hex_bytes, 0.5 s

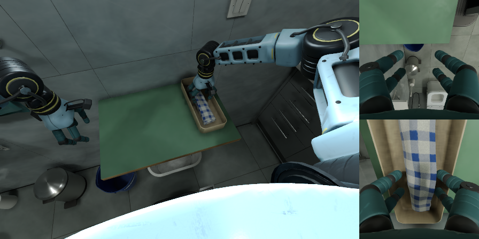R 99 550 457, 0 100 1, -96 0 -30, 57, tips 18 -37 131, 19 36 131, -19 36 131, -19 -36 131. L -318 435 220, 0 100 0, 27 0 -96, 52, tips 19 34 131, 19 -34 131, -19 -34 131, -19 34 131. Base. Camera 1457, 0 86 51, 100 0 0

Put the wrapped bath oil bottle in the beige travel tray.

A3881F46C8008008007F5800800800800800800800800800800800800800800800800800800892800800800800800800800800800800800800800800800
